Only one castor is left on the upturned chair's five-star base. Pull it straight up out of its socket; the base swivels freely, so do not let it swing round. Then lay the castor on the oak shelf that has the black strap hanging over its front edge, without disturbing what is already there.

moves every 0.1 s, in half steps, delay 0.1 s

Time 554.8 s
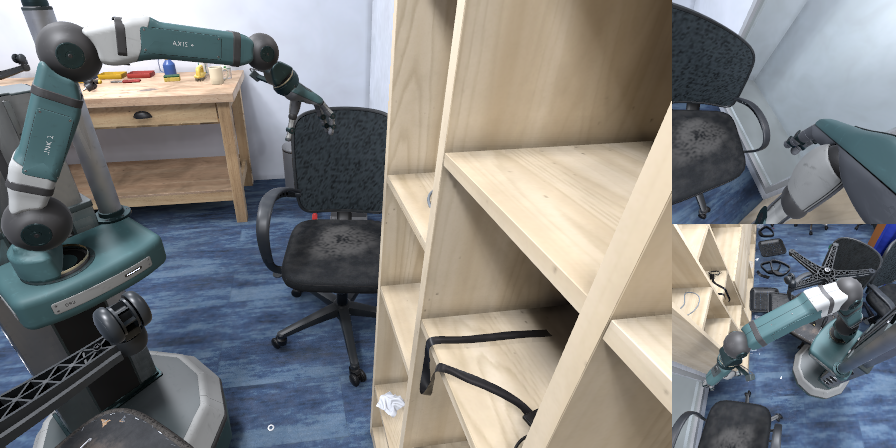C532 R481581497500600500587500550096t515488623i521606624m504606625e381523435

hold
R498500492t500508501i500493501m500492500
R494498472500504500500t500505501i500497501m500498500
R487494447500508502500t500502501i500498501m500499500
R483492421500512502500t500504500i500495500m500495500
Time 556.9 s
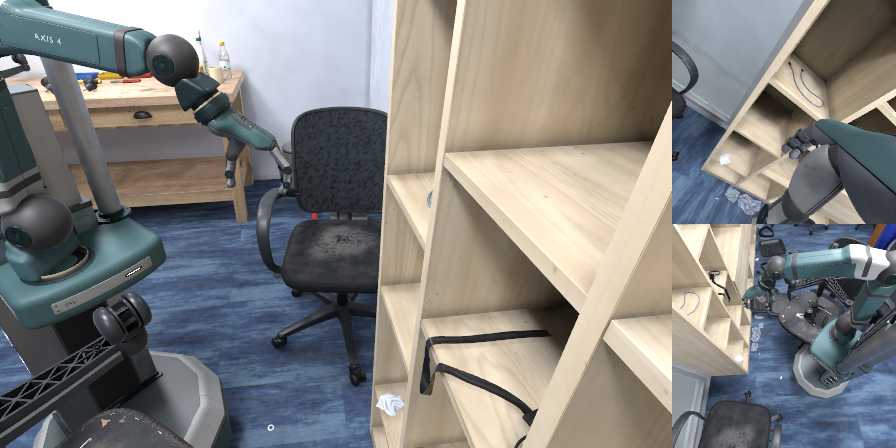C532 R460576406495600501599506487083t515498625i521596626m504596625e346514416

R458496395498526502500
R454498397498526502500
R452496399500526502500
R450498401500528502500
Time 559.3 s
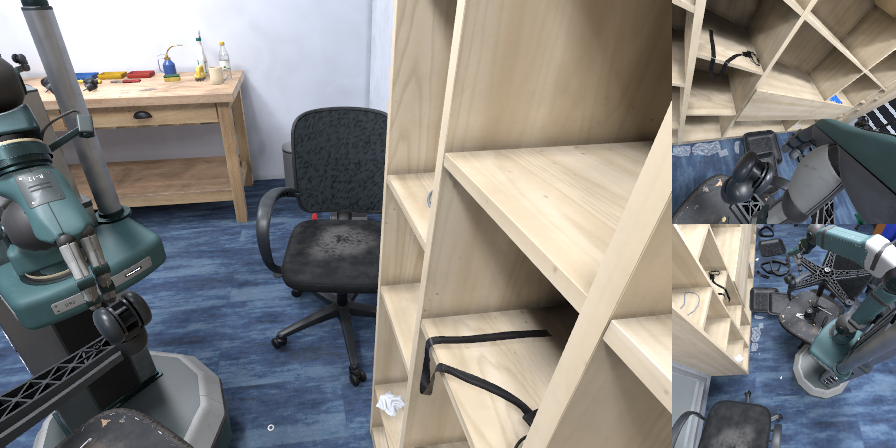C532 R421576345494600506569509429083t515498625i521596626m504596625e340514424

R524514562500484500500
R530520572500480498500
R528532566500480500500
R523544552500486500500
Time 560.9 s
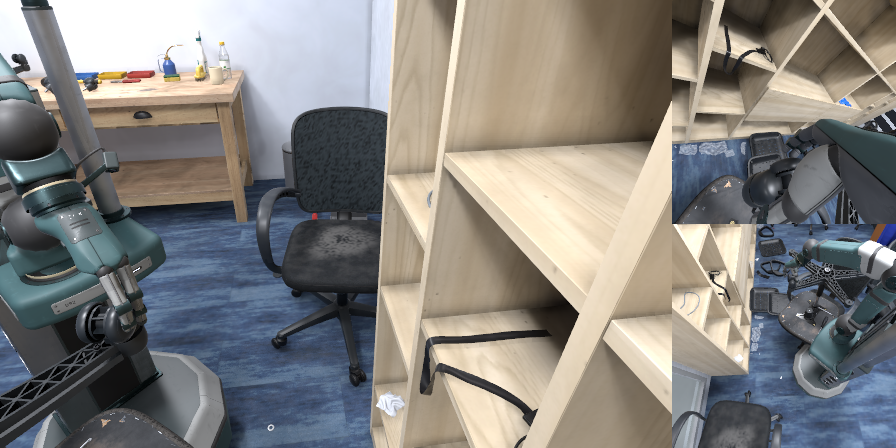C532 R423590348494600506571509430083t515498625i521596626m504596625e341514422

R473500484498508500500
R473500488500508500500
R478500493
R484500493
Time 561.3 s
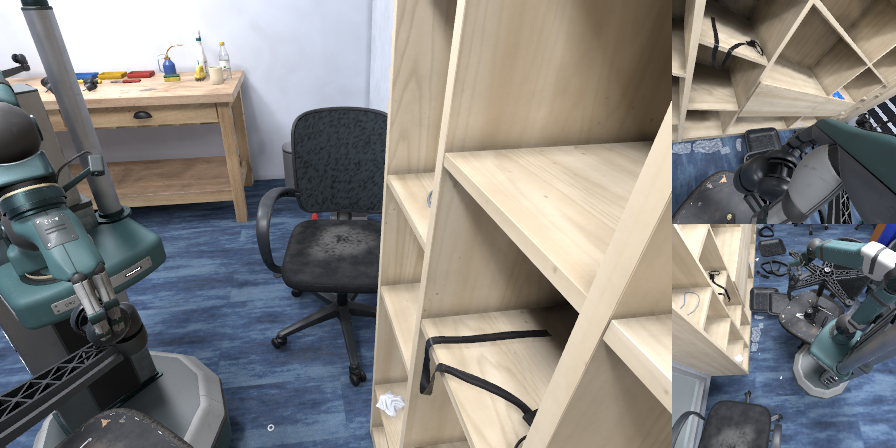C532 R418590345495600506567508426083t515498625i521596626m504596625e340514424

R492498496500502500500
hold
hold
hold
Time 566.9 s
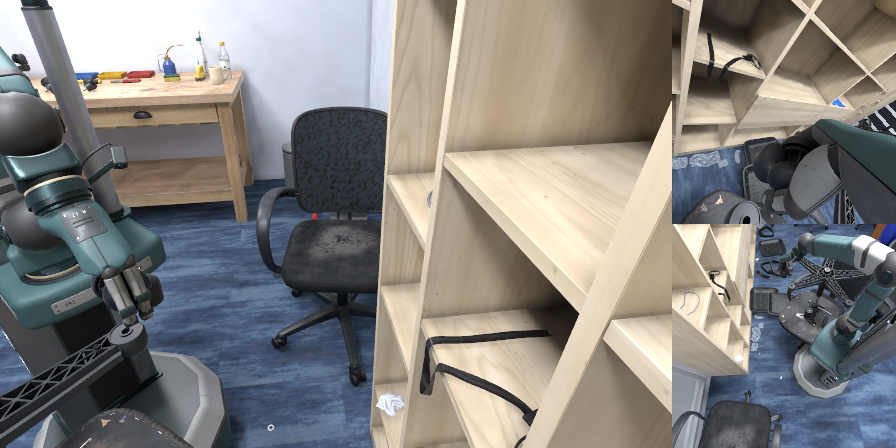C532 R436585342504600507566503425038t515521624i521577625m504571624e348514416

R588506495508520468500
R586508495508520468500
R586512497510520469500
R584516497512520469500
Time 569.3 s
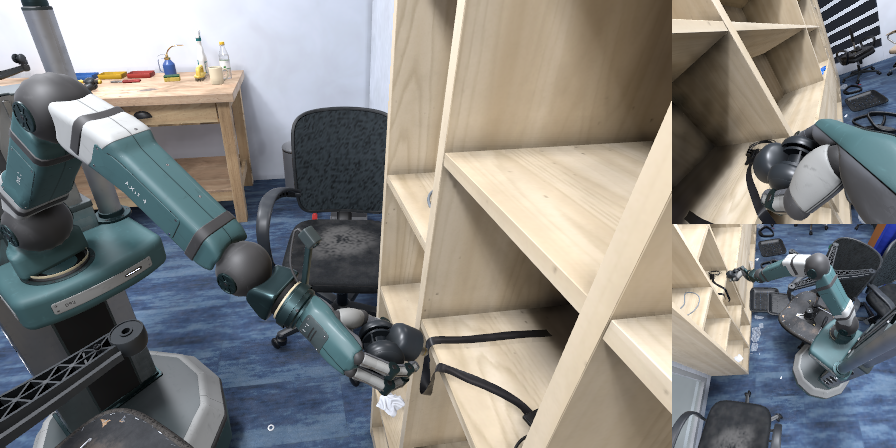C532 R519603337589541520517512402038t515521624i521577625m504571624e399536389

hold
hold
hold
hold
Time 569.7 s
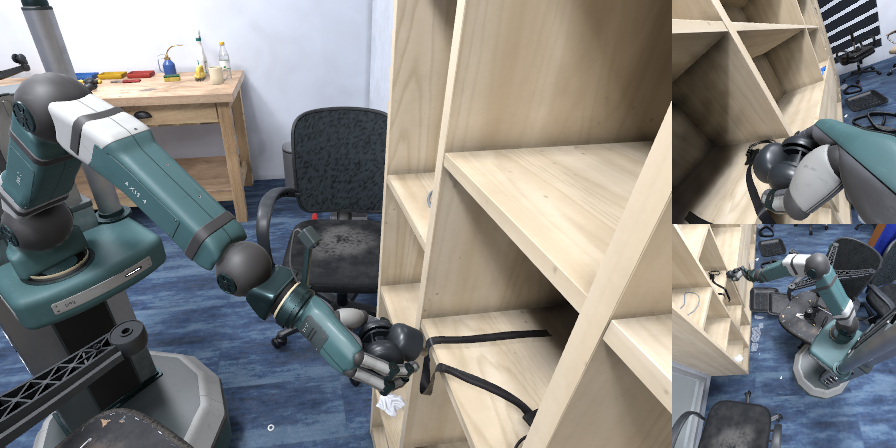C532 R519603337589541520517512402038t515521624i521577625m504571624e399536389

hold
R520500507500498496500
R541502517501496490500
R565506524501496484500
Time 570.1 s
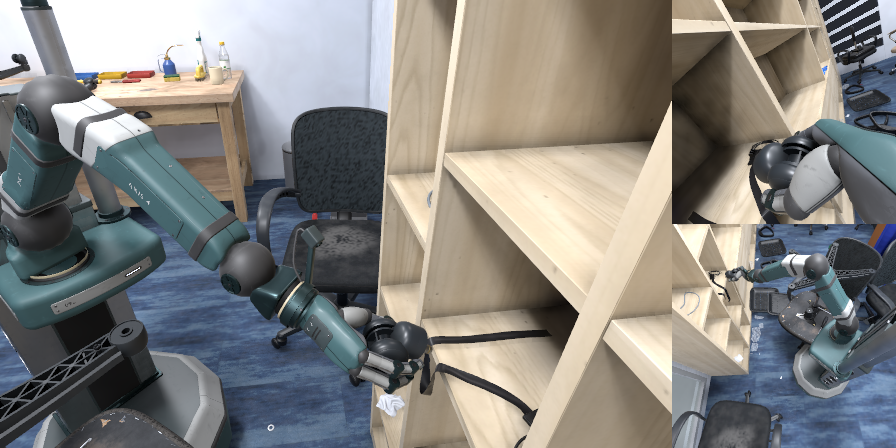C532 R523603338590538522519512402038t515521624i521577625m504571624e401538389

R578506529501494480500
R584508529503494482500
R585510525503494484500
R581510521501494488500
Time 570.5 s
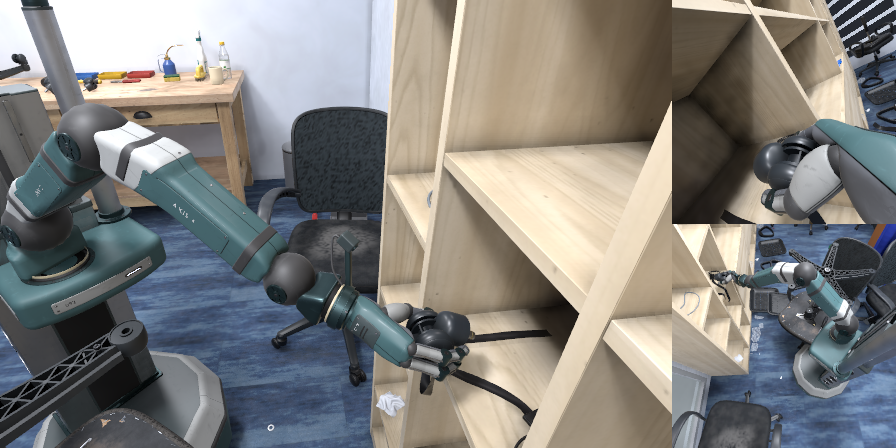C532 R541604344593526526524510403038t515521624i521577625m504571624e412550389

R577514515500494492500
R575516511
R574518507500496500500
R566522506500496500500
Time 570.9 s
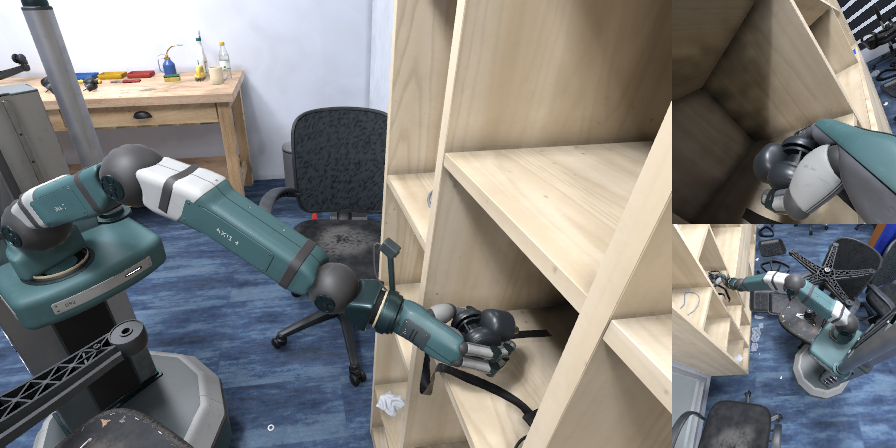C532 R558607347593523530528510405038t515521624i521577625m504571624e422567388

R556526505
R534530502
R512530499500500500500
R500522498
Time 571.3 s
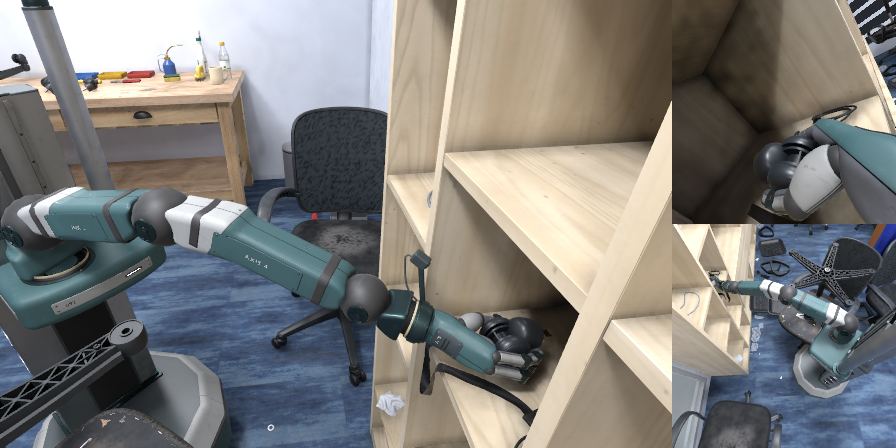C532 R566613348592523531530510405038t515521624i521577625m504571624e427581388

R500514498
R500508498
hold
hold
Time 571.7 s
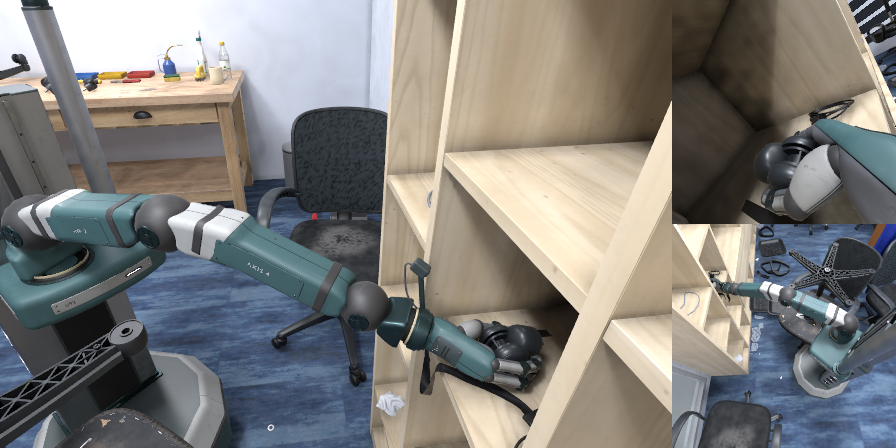C532 R566616348592523531529510405038t515521624i521577625m504571624e427584388

hold
Rt504529492i499477495
Rt502515497i499489499m500496499
Rt500499500i500500501m500500501
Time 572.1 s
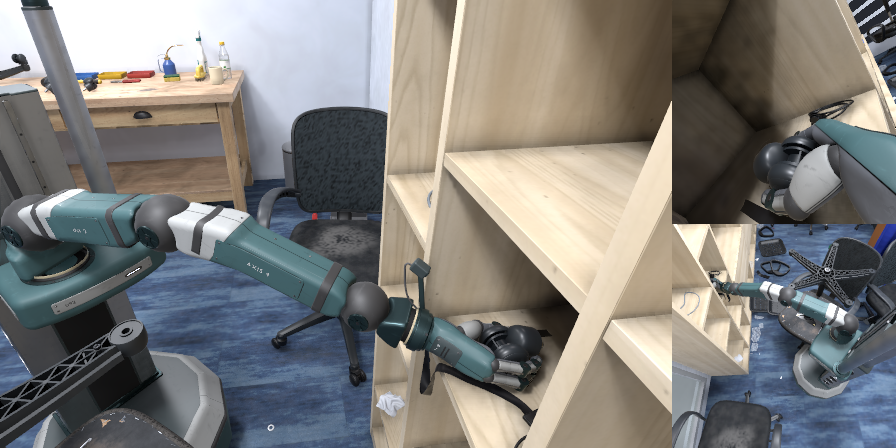C532 R566616348592523531529510405038t516520624i521577625m504571624e427584388

Rt500498500i500502500m500502500
Rt500496500i500503500m500504500
Rt500489500i500509500m500513500
Rt500481500i500518500m501521500
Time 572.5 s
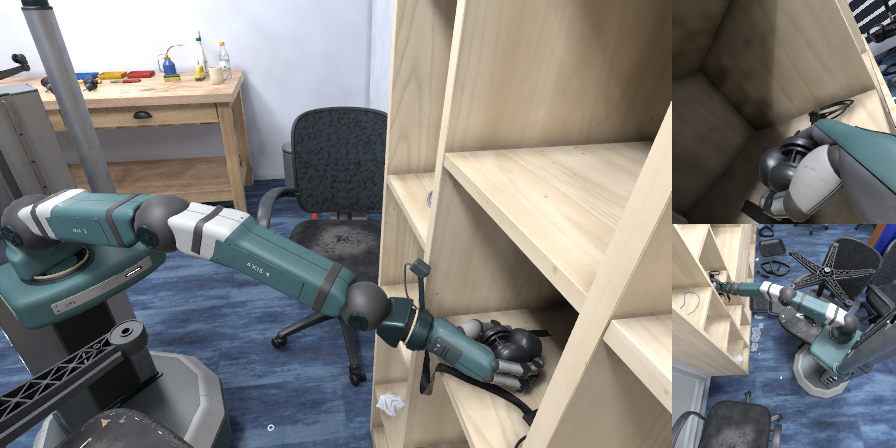C532 R566616348592523531529510405051t515514624i521583625m503577625e427584388

Rt500482500i500517499m501519499
Rt500492500i500506499m500508499
Rt500500501i500496500m500500501
Ri500494501m500497501
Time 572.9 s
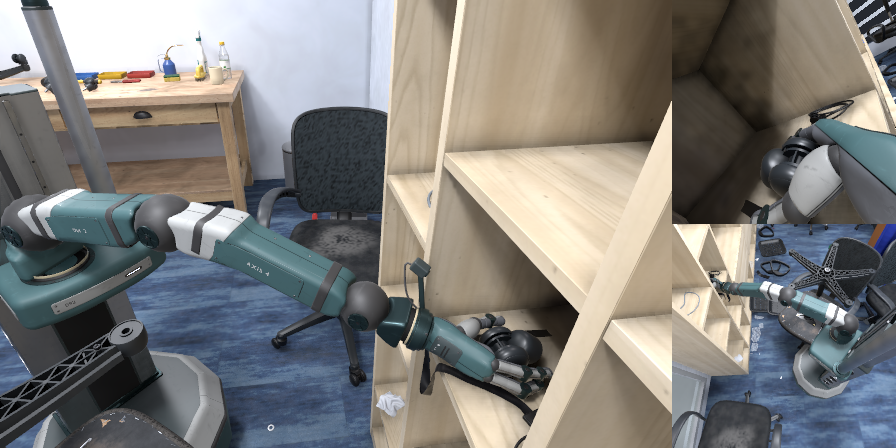C532 R566616348592523531529510405080t515500624i521596625m504593625e427584388

R492496498t500502500
R480490495500502500500i500498500
R465480490
R451476485500504500500
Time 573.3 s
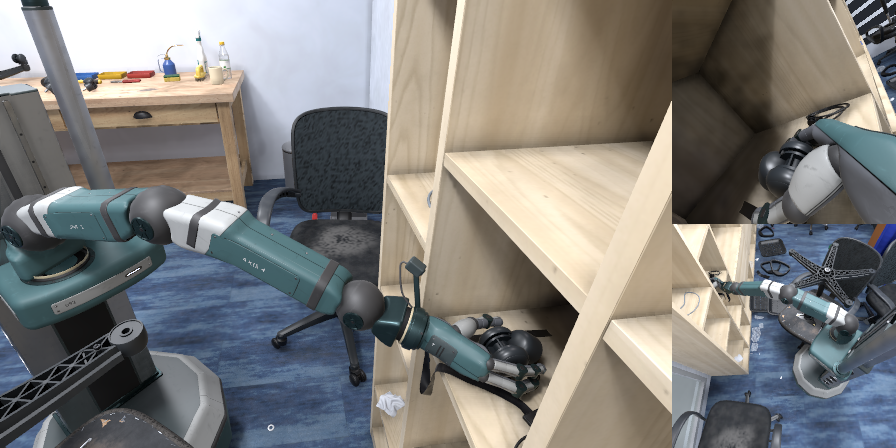C532 R562614347593523530528510405075t515502624i521591625m504592625e425576388

R439472484500504500500
R427470487500504500500
R414470491500506500500
R408470494500506500500
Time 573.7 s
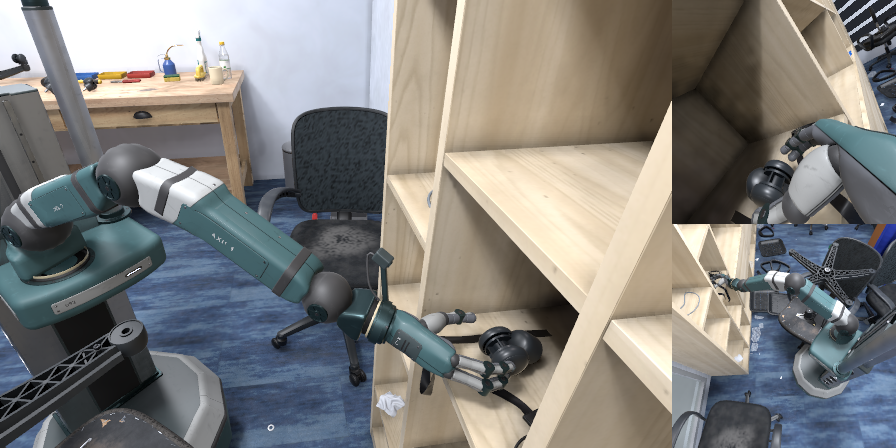C532 R546608344594522526525510404075t515502624i521591625m504592625e416556388

R406472496500506500500
R406472498500506502500
R404472498500506502500
R404472498500506500500
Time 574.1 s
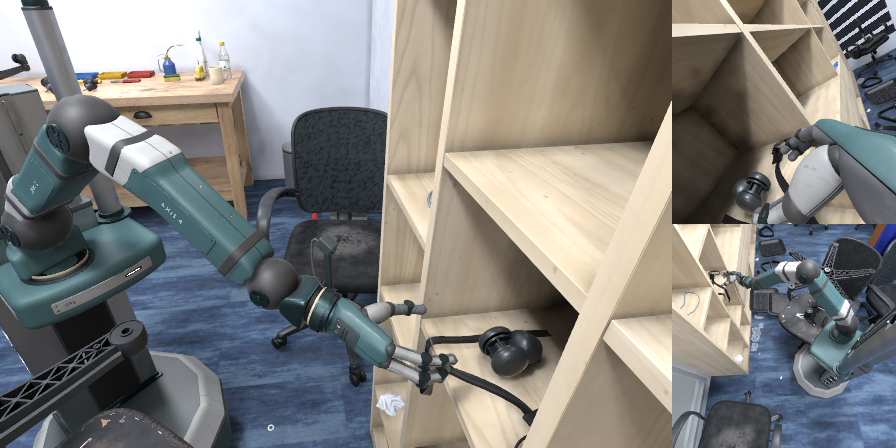C532 R525602343595522522520510403075t515502624i521591625m504592625e404540390

R420476497500506500500
R444482499
R470492500500502502500
hold
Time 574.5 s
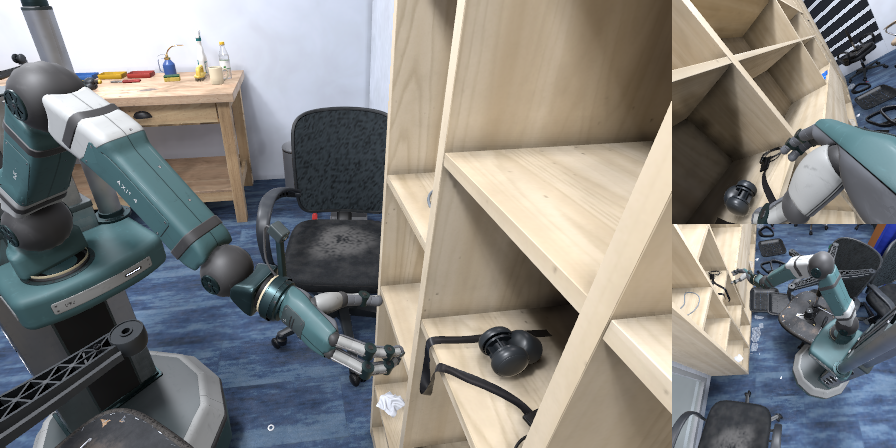C532 R512598342596522519517510402075t515502624i521591625m504592625e395532392

R500500500
hold
hold
hold
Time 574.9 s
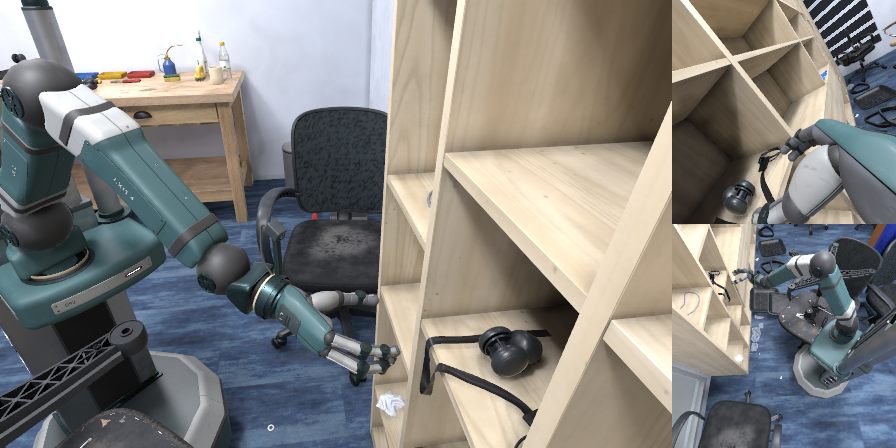C532 R512598342596523519517510402075t515502624i521591625m504592625e395532392

hold
hold
hold
hold
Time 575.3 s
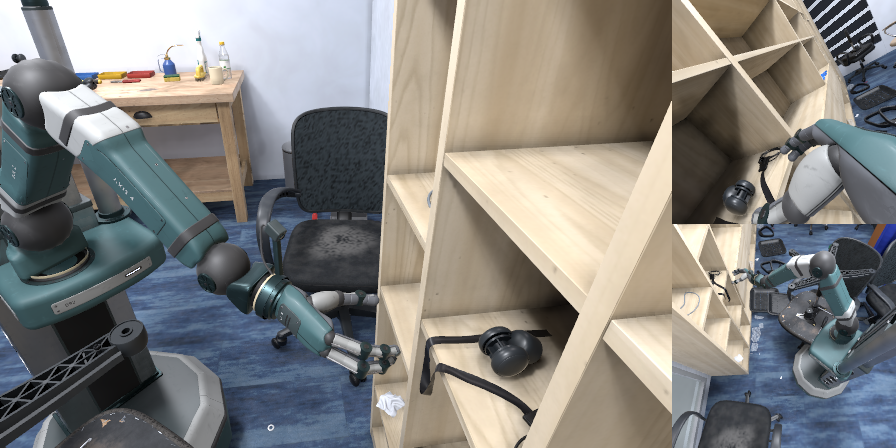C532 R512598342596523519517510402075t515502624i521591625m504592625e395532392

hold
hold
hold
hold
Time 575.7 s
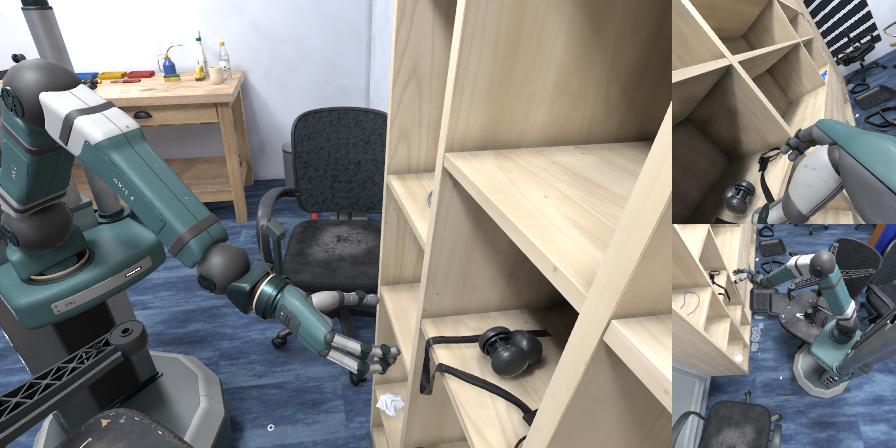C532 R512598342596523519517510402075t515502624i521591625m504592625e395532392

hold
hold
hold
hold
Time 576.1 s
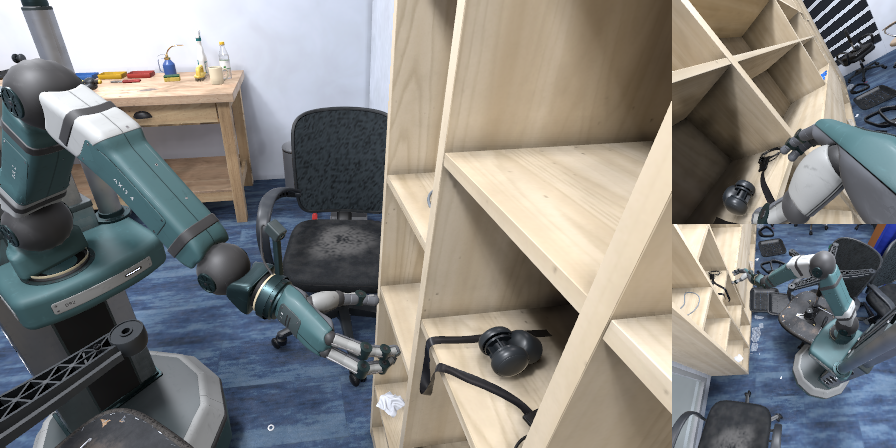C532 R512598342596523519517510402075t515502624i521591625m504592625e395532392

hold
hold
hold
hold
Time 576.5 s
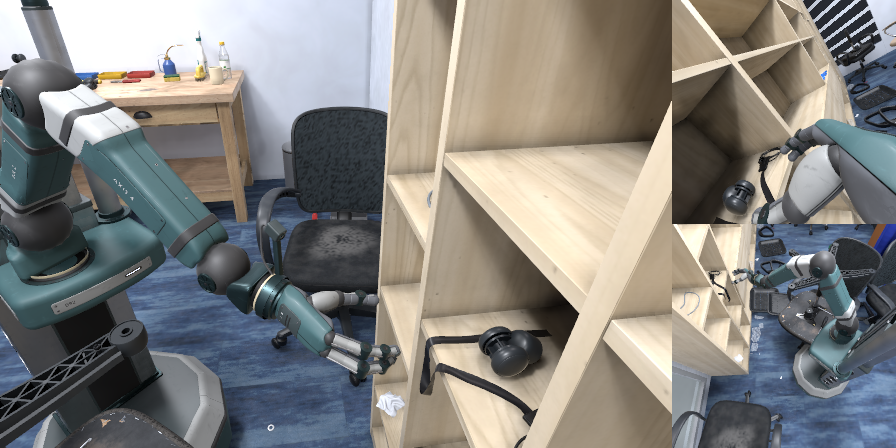C532 R512598342596523519517510402075t515502624i521591625m504592625e395532392

done
